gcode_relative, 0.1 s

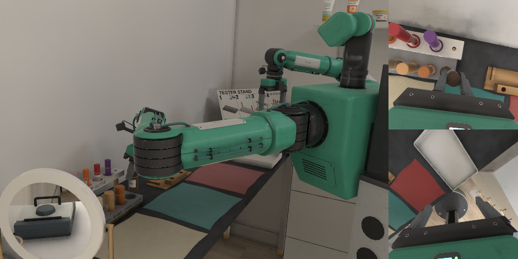R 485 -122 266, 0 0 -100, 0 -100 0, 110. L 464 528 100, 30 17 -94, 48 -87 0, 29. Base. Camera -582 1009 567, 79 -55 -26, -56 -83 3

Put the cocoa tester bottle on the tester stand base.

T2 G91 G1 X-2.0 Y3.9 Z-3.1 A0.0 B0.0 C0.0 S0.0
